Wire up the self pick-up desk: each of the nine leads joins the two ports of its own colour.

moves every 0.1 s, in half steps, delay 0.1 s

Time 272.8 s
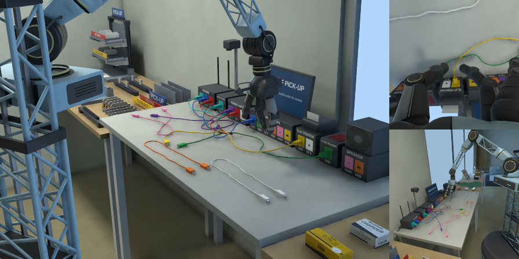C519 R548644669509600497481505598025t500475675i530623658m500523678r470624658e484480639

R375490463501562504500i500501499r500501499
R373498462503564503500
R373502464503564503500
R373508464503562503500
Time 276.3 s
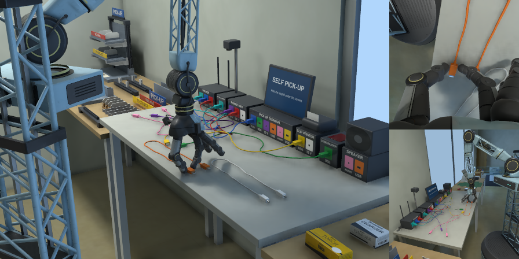C519 R487670650503600495573501568017t500478676i530624657m500518678r470625657e483486662

Rt500505500m500495500
Rt500503499m500496499
Rt500509497i500495504m500488495r500495504
Rt500514494i500493506m500480490r500493506
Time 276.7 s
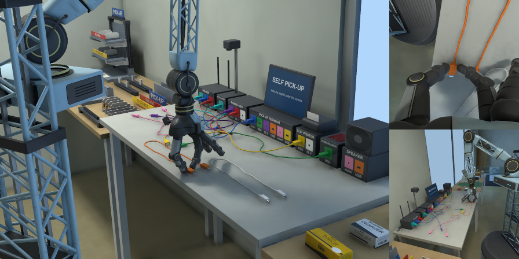C519 R487670650503600495573501568014t500478676i530624658m500516678r470624658e483486662

Rt500516494i500492506m500478490r500493506
R503504503i500492506r500492506
R503494503i500492506m500480491r500492506
R503484503i500492505r500492506
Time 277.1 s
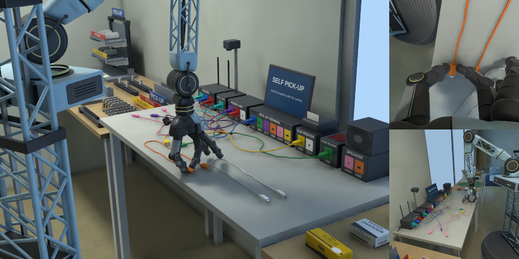C519 R488670651503600495573501569012t500479675i530614665m500514677r470614665e483486662

R500472500i500492505r500492505
R500462500i500492505r500492505
R500454500i500492505r500492505
R498452501i500492505r500492505
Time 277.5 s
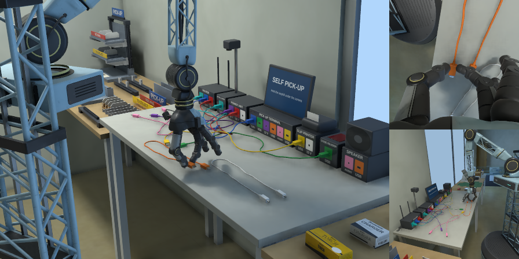C519 R488663651504600496573500568012t500479675i530604671m500514677r470605671e478479660

R498456501i500491504r500493504
R500468500i500493503r500496502
hold
hold
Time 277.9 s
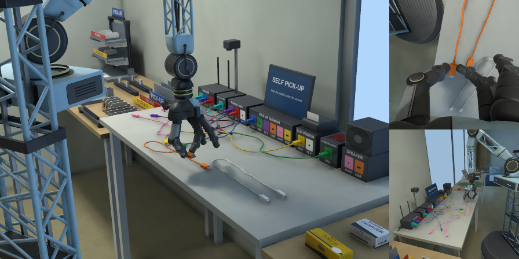C519 R488656651504600496573500568012t500479675i530596676m500514677r470599675e473472657

Ri500499501m500480492r500498500
R500500500
R504494499r500498501
R519470493500496500500t500515494m500480491r500498501
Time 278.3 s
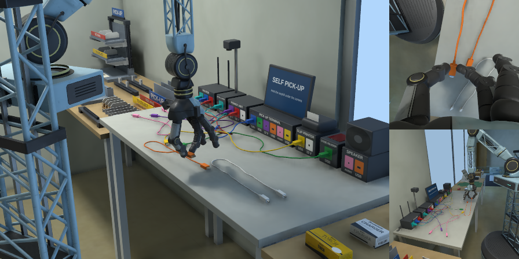C519 R488656651504600496573500568012t500479675i530595676m500515677r470597675e473472657

R537440486500488500500
R562418477500480500500
R579410471498474501500
R590412466498468501500
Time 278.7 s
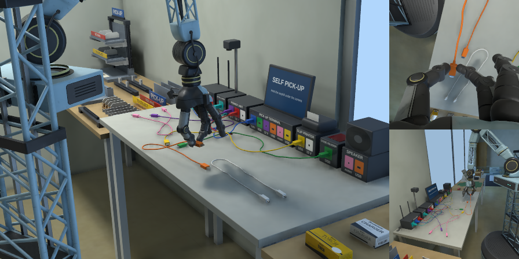C519 R499642647505600496564500577012t500479675i530595676m500515677r470595676e465461645

R595414462498464501500
R600424460498460501500
R607434460498458501500
R613452460498456501500
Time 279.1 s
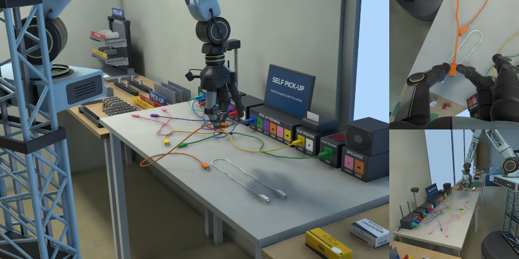C519 R519626639505600496540502592012t500479675i530595676m500515677r470595676e460456628

R618466456497454499500
R621482453497452499500
R622496454497452499500
R622510454497452499500
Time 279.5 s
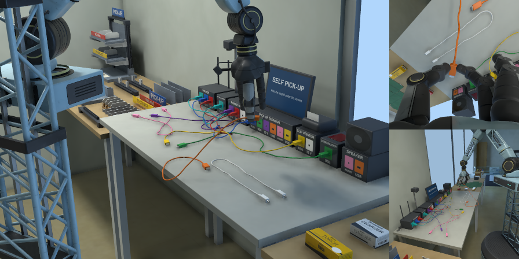C519 R543621629506600496508504600012t500479675i530595676m500515677r470595676e468462615

R620522455497454497500
R618538456499454496500
R612552458499456496500
R605568461499458496500
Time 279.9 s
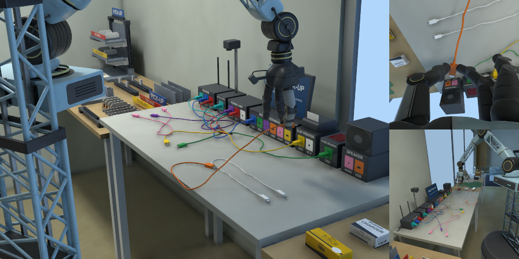C519 R567628620508600497476505597012t500479675i530595676m500515677r470595676e481478604

R599578463498460494500
R594586467498462494500
R592590472499464496500
R585592483499470496500
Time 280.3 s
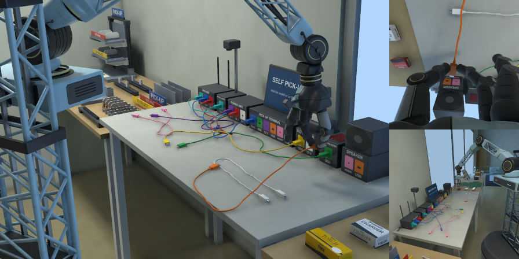C519 R587644613509600498451506587012t500479675i530595676m500515677r470595676e495500596

R579590494499476496500
R567578513500486496500
R557562526
R545536530
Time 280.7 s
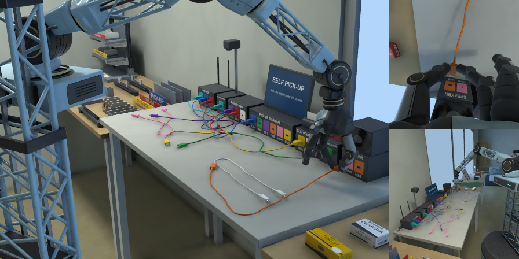C519 R601660613510599499441507580012t500479675i530595676m500515677r470595676e504521596

R533516526
R518502515
R507500506499500498500
hold
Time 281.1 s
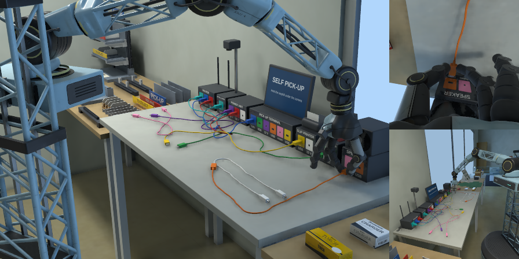C519 R606662616511599499441507581012t500479675i530595676m500515677r470595676e506526599

R499500503
hold
hold
R508500505498498501500
R517500511
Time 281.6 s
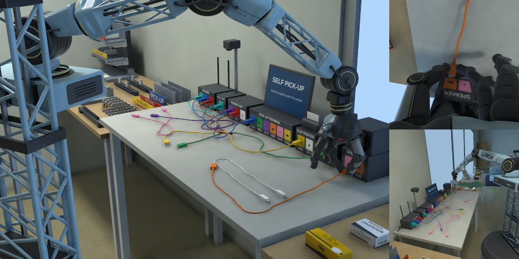C519 R606662617511599499441508580012t500479675i530595676m500515677r470595676e506526599

R522502513499498503500
R519502512499498503500
R516500509
R511500507
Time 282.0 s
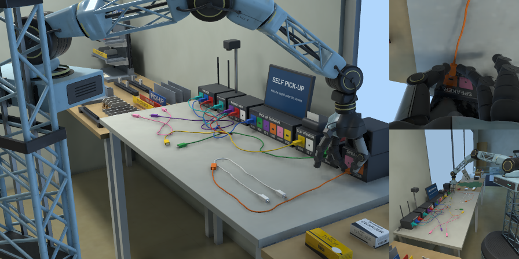C519 R609662619510599498440507579012t500479675i530595676m500515677r470595676e507530602

R510500505
R508500504
R506498504
hold
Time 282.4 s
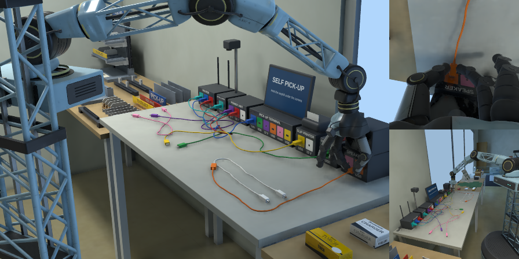C519 R611663619510600498439507579012t500480675i530595676m500515677r470595676e508532603

hold
hold
R504500505t500523489i500502499m500468483r500502499
R505500509t500531484m500458474
R508500510i500501499r500501500
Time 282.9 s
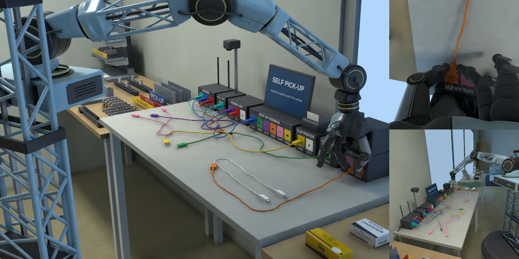C519 R611662620510600498439508579011t500480675i530595676m500514677r470596676e508532603

R511498511t500531484m500457473r500499500
R513498512i500499500
R516500513
R516500515
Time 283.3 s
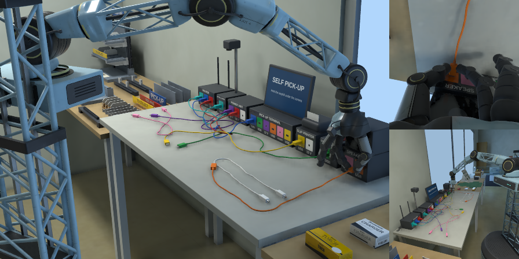C519 R612662620509600497440508579010t500481675i530595676m500514677r470595676e509534604

R519500516
R517500517
hold
R509502514
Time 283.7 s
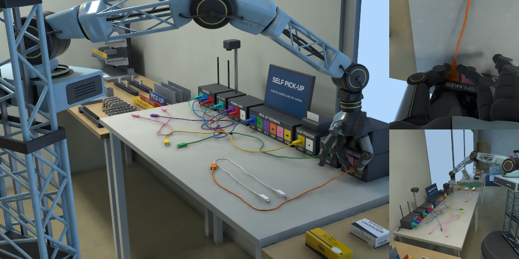C519 R613662621509600498439507579010t500481675i530595676m500515677r470595676e509535605

R508502510
R505502509
R503502507
hold
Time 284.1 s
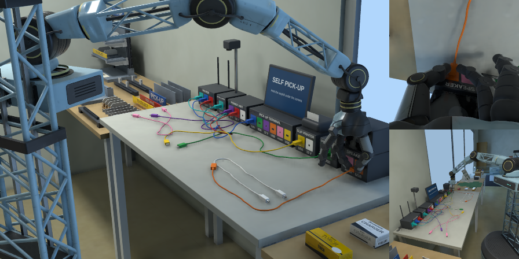C519 R613662621509600498439508579010t500481675i530595676m500514677r470595676e509534605

hold
hold
R498502507
R493502505
R494500502
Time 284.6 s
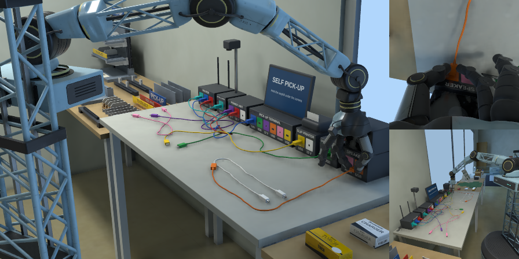C519 R613662621510599498439508579010t500481675i530595676m500514677r470595676e509533604

R494500502
hold
hold
R500498500500500500500
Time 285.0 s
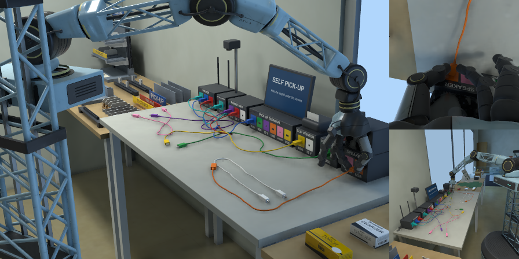C519 R613662621510599498440508579010t500481675i530595676m500514677r470595676e508533604

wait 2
R498500501
Rt500519492m500472486
R496500501t500503499m500495498
R494500502t500499500m500500501
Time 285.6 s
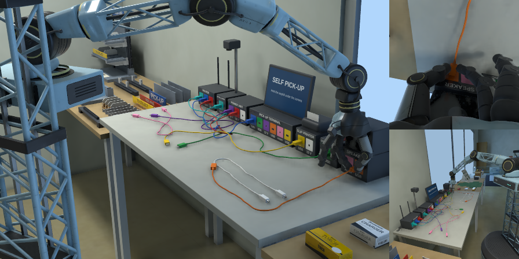C519 R613662621510599498440508579011t500480675i530595676m500515677r470595676e508533604

Rm500501500
Rt500500499
Rt500500499m500501499
Ri500502499m500501499r500502499
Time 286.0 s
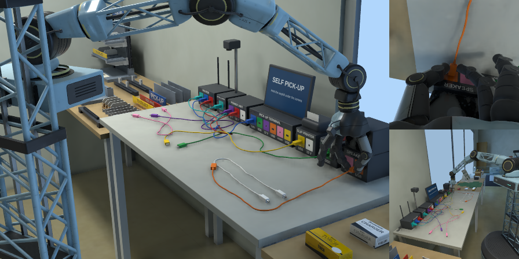C519 R612662621510599498440508579016t500477675i530595676m500517677r470595676e508532604

hold
R497492497
R488476492
R477456483500506500500
R457436477501524502500i500510495m500502501r500510495
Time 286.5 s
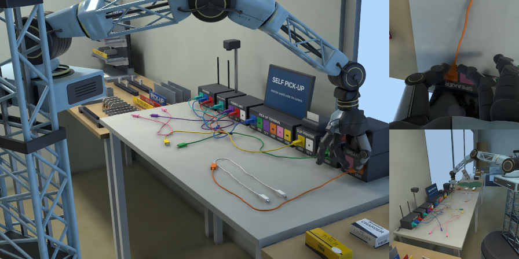C519 R610658619510599498441508580016t500478675i530597675m500517677r470597675e507527602

R436432473503544503500t500500501i500518490m500503501r500518490
R412440471503566503500i500520488r500520488
R396458466503580503500i500517488r500517488
R393472472503586503500i500511491r500511491
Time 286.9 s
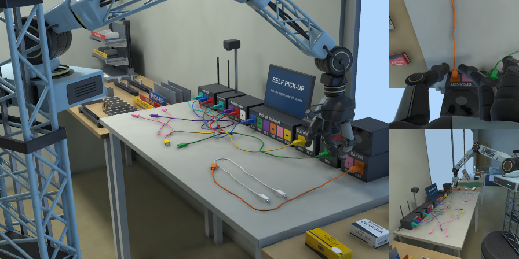C519 R594647613509600496478506597019t500478675i530617664m500520678r470617663e499505602

R395484471505588502500t500499500i500507494r500507494
R398494472505588502500i500504497r500504497
R398506472505586502500i500503498r500503498
R395518471505584502500
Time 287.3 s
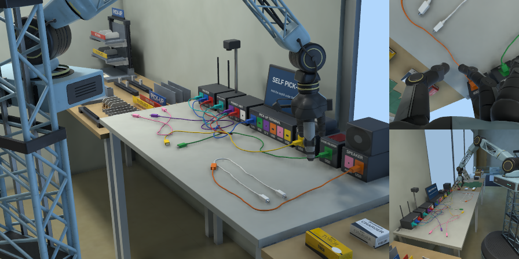C519 R573645608506600495538502592020t500477676i530625657m500520678r470624657e491490607

R400530471503578501500
R414540475503566501500
R436548483502548499500
R464552490500528500500
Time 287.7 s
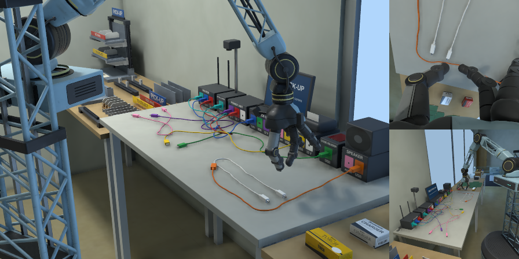C519 R555653603504600496576499565020t500477676i530625657m500520678r470625657e489486610

R484542497500512500500
R496524501
hold
hold
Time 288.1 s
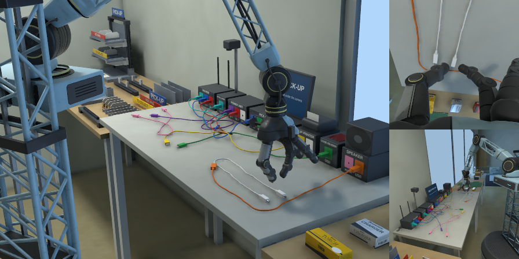C519 R553658602504600496580499560020t500477676i530625657m500520678r470625657e492490611

hold
hold
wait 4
R503516501501502502500
R505534502499504503500
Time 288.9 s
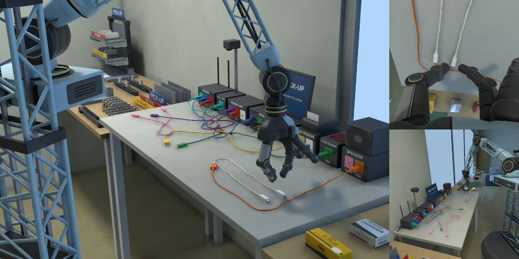C519 R553659602504600496580500560020t500477676i530625657m500520678r470625657e492490611

R505550502
R503550503
R501542502
R500530500
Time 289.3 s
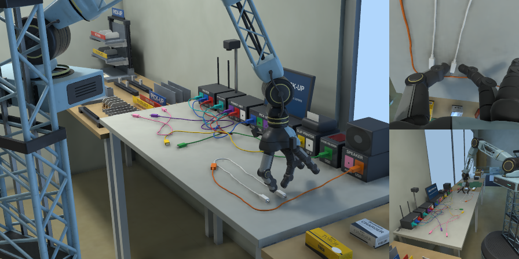C519 R554669602502600495581501559020t500477676i530625657m500520678r470625657e497498612

R500516500
hold
R500504500
Rt500500501
Rm500501501
Rt500502501m500498501
Rt500504500m500496500
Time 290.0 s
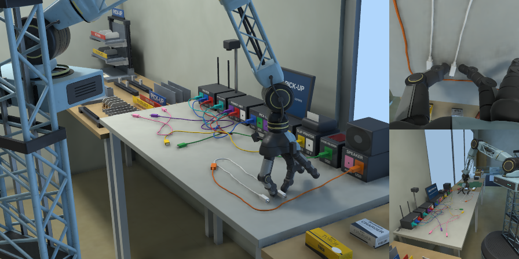C519 R554670602503600495581501559020t500477676i530625657m500520678r470625657e498499612

Rt500505500m500495500
Rt500506500m500495500
R501504502m500495500
Rt500505500m500495500
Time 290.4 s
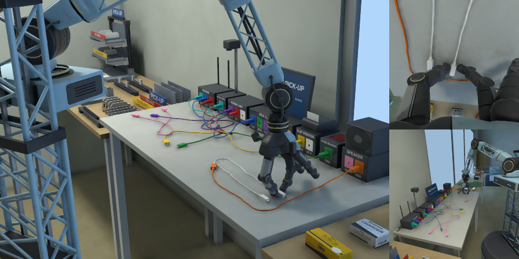C519 R554670602502600495581501559011t500480676i530625657m500515678r470625657e498499612

Rt500503499m500496499
Rt500510496i500497503m500487494r500496504
Rt500516493i500493506m500478489r500493506
Rt500517492i500491508m500475487r500493506
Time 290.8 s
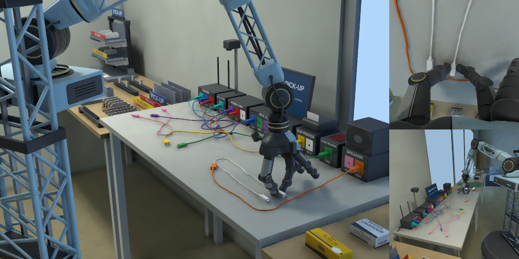C519 R554670602502600495581501559008t500482676i530622659m500513678r470622659e498500612

R501500502t500517493i500492506r500492506
R501492502i500492506r500492506
R500482500i500492506r500492506
R499472498i500492505r500492505
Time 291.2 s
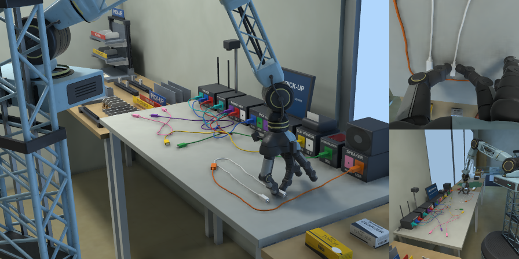C519 R554669603503600495581501559007t500483675i530613667m500513677r470613667e497498612

R500464500i500492505r500492505
R501456502i500496503r500492505
R501452502i500494503r500492505
R497456499i500496502
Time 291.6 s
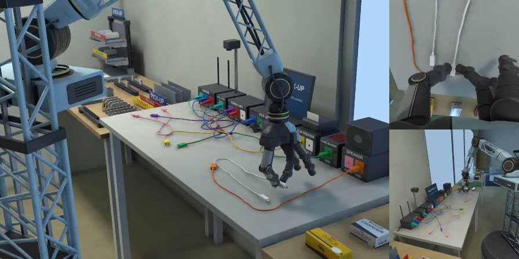C519 R554661603503600495581500559007t500483675i530606672m500513677r470603673e493492612

R499468498i500499500
R500484500i500497501r500499500
hold
Ri500495502r500499500
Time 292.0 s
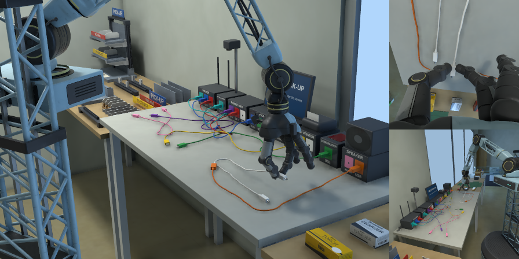C519 R554656603503600495581501559007t500483675i530600674m500513677r470599675e491489612

Ri500495502r500497501
R501496504
R504474522500488500500i500497501r500497501
R509450546500472500500
R513436576499450498500
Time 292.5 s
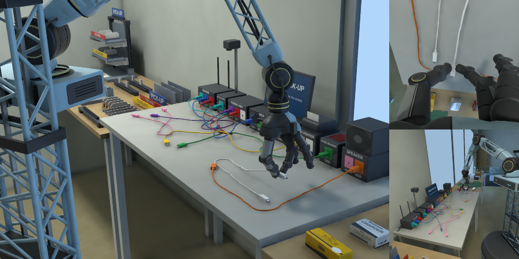C519 R555653605503600495577501563007t500483675i530595676m500513677r470596676e489486614

R519438597499432498500
R522452611500418500500
R523468613500412500500
R522490611502408499500
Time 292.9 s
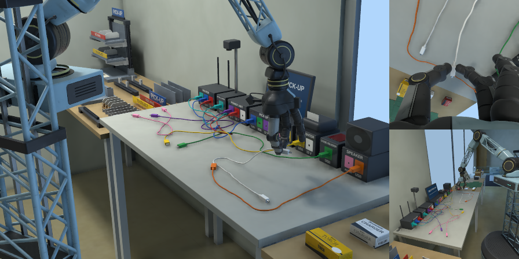C519 R559642625506600497538501592007t500483675i530595676m500513677r470595676e486481617

R524510611502408499500
R524532611502410499500
R528548609502414499500
R531564600502424499500
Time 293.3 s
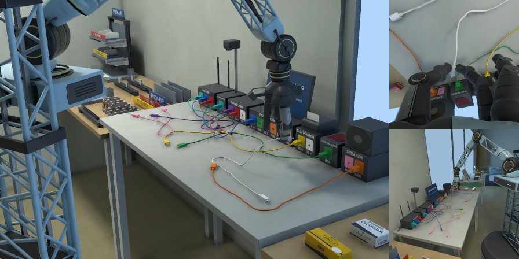C519 R564645648506600501475500597007t500483675i530595676m500513677r470595676e492490617

R537570582502438499500
R546568560502464499500
R550556541501484497500
R544536526
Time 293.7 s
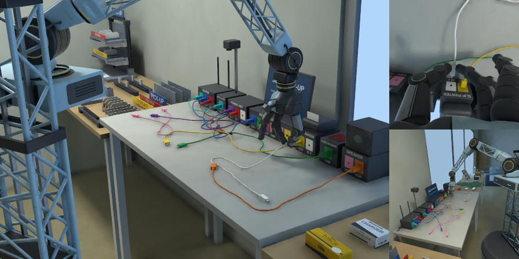C519 R572659663505600504441499581007t500483675i530595676m500513677r470595676e502507621

R535516519
R521502509502502499500
hold
hold
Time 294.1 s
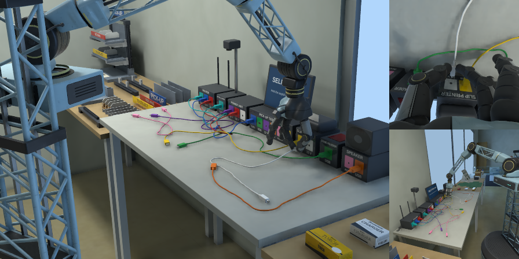C519 R578662666505600504441500581007t500483675i530595676m500513677r470595676e504511622

R498500501
hold
hold
R506500504
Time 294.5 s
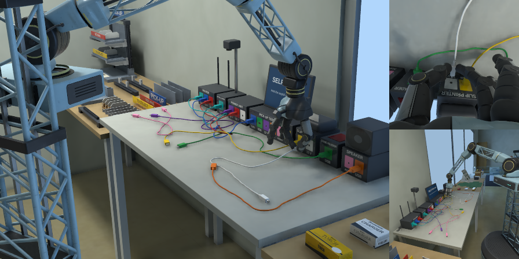C519 R578662666505600505441499581007t500483675i530595676m500513677r470595676e504511622

R514500510500498500500
R518502513
R517500511
R514500508
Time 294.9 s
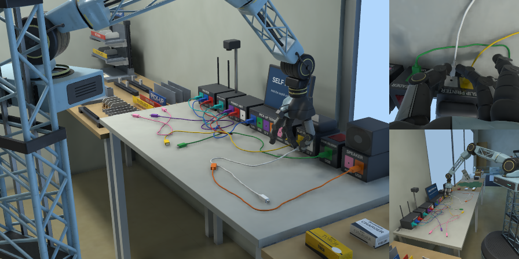C519 R581663668505600505440499580007t500483675i530595676m500513677r470595676e505513623

R514498508
R511500507
R510500505
R508500504
